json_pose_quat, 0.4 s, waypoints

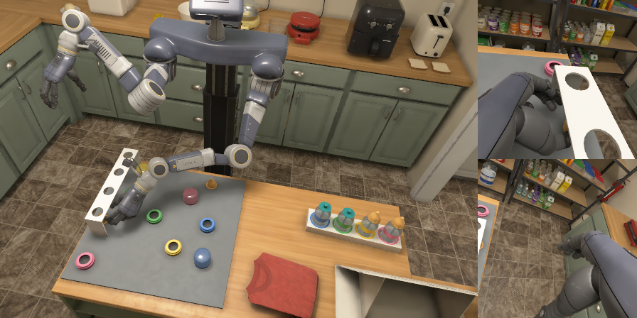R 400 -415 404, 0 0 -100, 91 -42 0, 96, tips 15 -12 123, 21 106 124, 4 106 125, -13 107 122, -28 104 102. L 594 -257 63, 12 -73 -67, -99 -16 0, 40, tips 15 -19 125, 24 -74 126, 6 -74 126, -10 -40 66, -21 -39 60. Base. Camera 1206 244 1113, -68 -7 -73, -17 98 7
{"right": {"position": [0.400, -0.415, 0.404], "rotation": [0.001, -0.844, -0.536, -0.002], "gripper": 0.096, "thumb": [0.015, -0.012, 0.123], "index": [0.021, 0.106, 0.124], "middle": [0.004, 0.106, 0.125], "ring": [-0.013, 0.107, 0.122], "little": [-0.028, 0.104, 0.102]}, "left": {"position": [0.594, -0.257, 0.063], "rotation": [0.262, 0.696, -0.592, 0.309], "gripper": 0.040, "thumb": [0.015, -0.019, 0.125], "index": [0.024, -0.074, 0.126], "middle": [0.006, -0.074, 0.126], "ring": [-0.010, -0.040, 0.066], "little": [-0.021, -0.039, 0.060]}, "base": [0.000, 0.000, 0.000]}

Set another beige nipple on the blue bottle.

{"right": {"position": [0.400, -0.416, 0.404], "rotation": [0.001, -0.842, -0.540, -0.002]}, "left": {"position": [0.601, -0.297, 0.028], "rotation": [0.259, 0.699, -0.590, 0.309], "gripper": 0.028, "thumb": [0.015, -0.026, 0.125], "index": [0.024, -0.068, 0.126], "middle": [0.006, -0.068, 0.126], "little": [-0.021, -0.039, 0.059]}, "base": [0.000, 0.000, 0.001]}
